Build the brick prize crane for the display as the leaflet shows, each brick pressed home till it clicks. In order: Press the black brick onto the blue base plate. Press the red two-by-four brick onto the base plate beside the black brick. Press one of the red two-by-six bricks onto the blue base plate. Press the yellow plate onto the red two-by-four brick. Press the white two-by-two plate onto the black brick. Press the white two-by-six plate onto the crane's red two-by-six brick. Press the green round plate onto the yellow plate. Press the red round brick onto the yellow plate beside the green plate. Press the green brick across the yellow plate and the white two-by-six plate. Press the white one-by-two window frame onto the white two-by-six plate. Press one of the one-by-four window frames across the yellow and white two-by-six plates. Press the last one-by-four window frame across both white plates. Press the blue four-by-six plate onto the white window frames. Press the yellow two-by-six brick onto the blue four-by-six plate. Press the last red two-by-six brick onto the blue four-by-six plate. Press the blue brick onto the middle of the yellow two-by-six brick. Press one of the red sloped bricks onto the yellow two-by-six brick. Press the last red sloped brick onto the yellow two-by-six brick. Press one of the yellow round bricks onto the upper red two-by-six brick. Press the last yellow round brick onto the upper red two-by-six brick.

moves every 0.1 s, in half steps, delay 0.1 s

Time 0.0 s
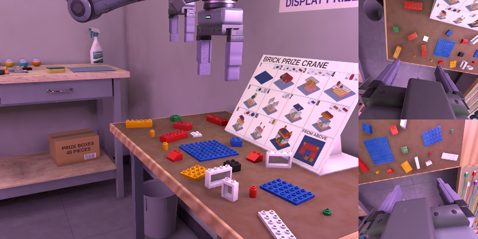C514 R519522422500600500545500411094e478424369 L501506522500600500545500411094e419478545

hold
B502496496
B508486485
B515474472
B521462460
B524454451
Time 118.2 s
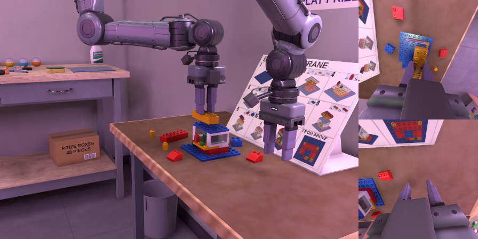C514 R559571436500600500555500416043e517458394 L518555477500600500411500455025e436497513

hold
hold
L500510500
L502520502500498500500
L500520502
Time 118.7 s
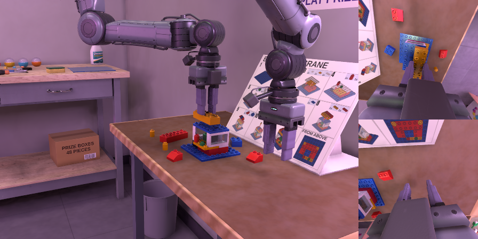C514 R559571436500600500555500416043e517458394 L519555477500600500410500456025e436497513

L500514500
L502508500
hold
L500502502
L498502504
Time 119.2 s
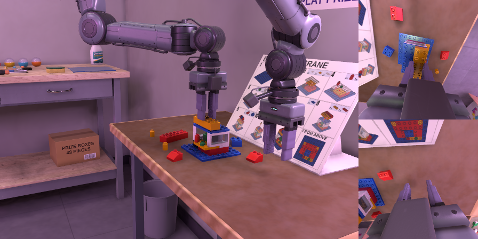C514 R559571436500600500555500416043e517458394 L519559477500600500411500455025e437497514

L496502502
L496502498
L498502496
L500506496
L502522498
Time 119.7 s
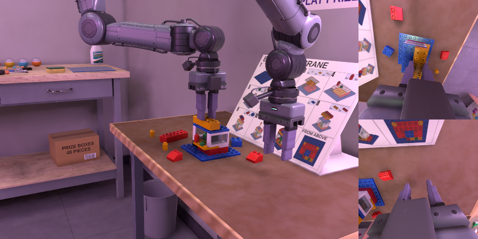C514 R559571436500600500555500416043e517458394 L519559477500600500411500455025e437497514

L500540498
L500540500498500498500
L498534500
L498518500
L500504500
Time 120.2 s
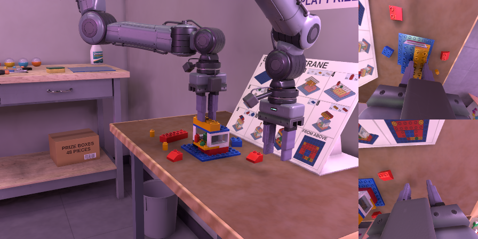C514 R559571437500600500555500416043e517458394 L519560477500600500411500455025e437497513

L500500500
hold
hold
hold
L500500500500500500510
L500500500500500500509
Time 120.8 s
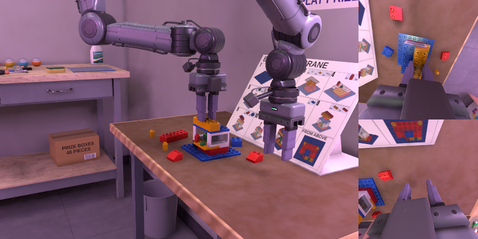C514 R559571436500600500555500416043e517458394 L519560477500600500411500455025e437497514

hold
hold
hold
hold
L500496500
L500478500
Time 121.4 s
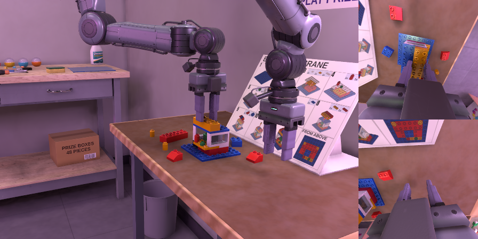C514 R559571436500600500555500416043e517458394 L519559477500600500411500455034e437497514

L496464504500498500540
L475474529500492500540
L453494559500484500540
L442512573500480500540
L442524573500478500540
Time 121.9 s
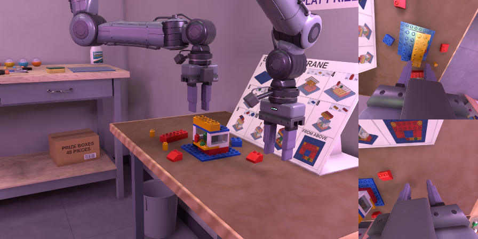C514 R559571436500600500555500416043e517458394 L512554485500600499415500448039e429498516

L447542565500480500540
L451558561502484502533
L457558553502486502500
L465548543500488500500
L475534531500490500500
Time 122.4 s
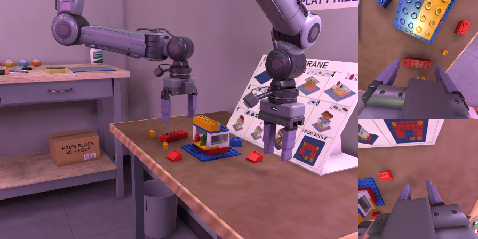C514 R559571436500600500555500416043e517458394 L499567502500600500424500435094e413498522

L484520518
L494510508500498500500
hold
hold
hold
L500516498
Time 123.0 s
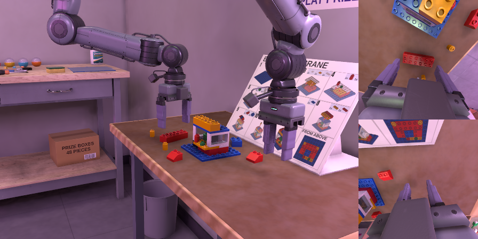C514 R559571436500600500555500416043e517458394 L496571506500600500427500432094e409497523

L500532498
L500534500
L500526500
L500516500
L500508500
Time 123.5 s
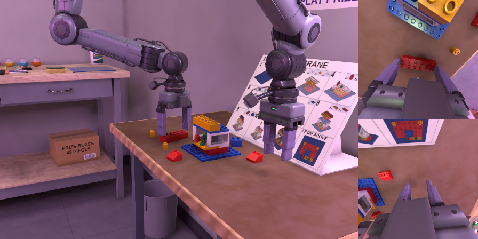C514 R559571436500600500555500416043e517458394 L496578505500600500427500432094e411498524

hold
hold
L500500500500500500487
hold
hold
hold
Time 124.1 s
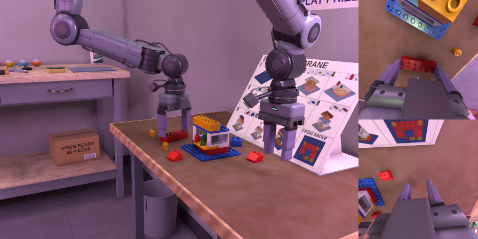C514 R559571436500600500555500416043e517458394 L496579505500600500427500432089e411498524

hold
hold
L500480496500496500490
L502458488500490500500
L509446472500476500500
L517440456500464500500
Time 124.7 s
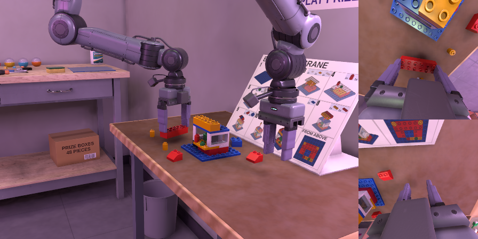C514 R559571436500600500555500416043e517458394 L496573504500600500431500428089e410498523

L523434447500456500500
L525430451500454500500
L529430455500452500500
L535436457500450500500
L543462459500446502500
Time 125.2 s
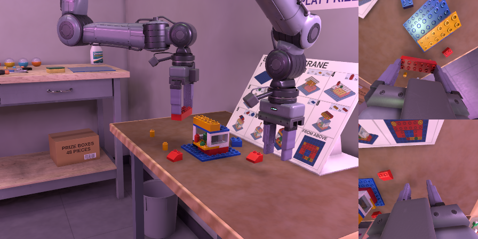C514 R559571436500600500555500416043e517458394 L503554491500600500468500405089e417498523

L553488461500440500500
L559500467500438500500
L563500475500440500500
L562500483500446500500
L554500489500456498500
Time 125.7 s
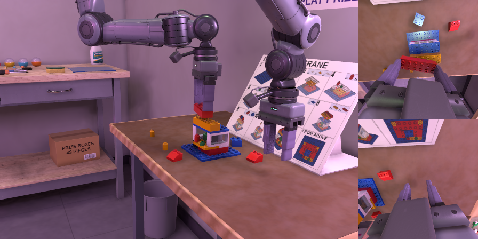C514 R559571436500600500555500416043e517458394 L519551482499600500524500403089e435498517

L538500495500468498500
L524500499500480500500
L512500500
hold
hold
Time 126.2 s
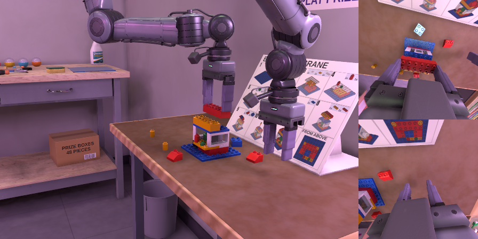C514 R559571436500600500555500416043e517458394 L526551480500600500544500410089e444496513

hold
hold
L500510502500500498500
L500522502
L500528502
L500528500
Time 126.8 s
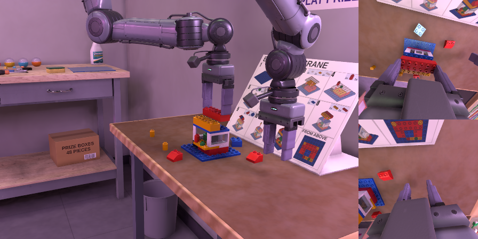C514 R559571436500600500555500416043e517458394 L526554481500600500544500410089e443496512

L500522500
L498512498
L498506498
L496502498
L498502498
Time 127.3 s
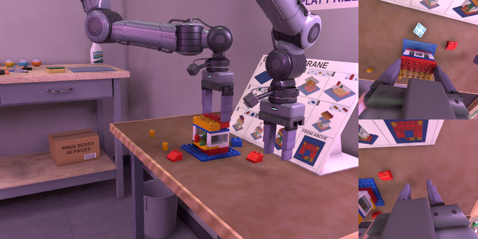C514 R559571436500600500555500416043e517458394 L526559481501600500544500410089e442496511

L502502500
L504500502
L504500504
L500500504
L498504502
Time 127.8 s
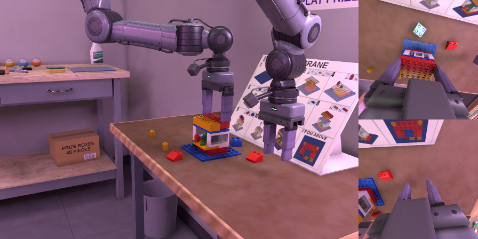C514 R559571436500600500555500416043e517458394 L526559481500600500544500410089e442496510

L498522500
L498538498
L498540498
L496532500
L496518500
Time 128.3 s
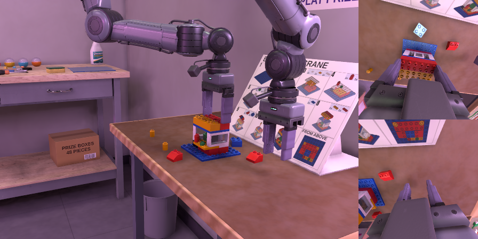C514 R559571437500600500555500416043e517458394 L526560481500600500544500410089e443495510

L496504500
L496500498
hold
hold
L500500500
L500500500500500500510
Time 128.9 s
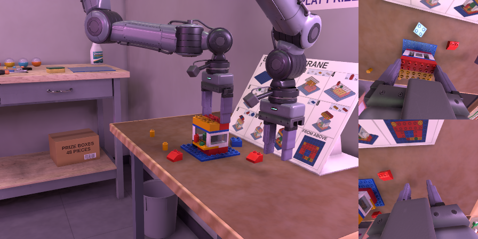C514 R559571436500600500555500416043e517458394 L526560481500600500544500410089e442496510

hold
hold
hold
L500498500
L500478500
L506462504500504500460
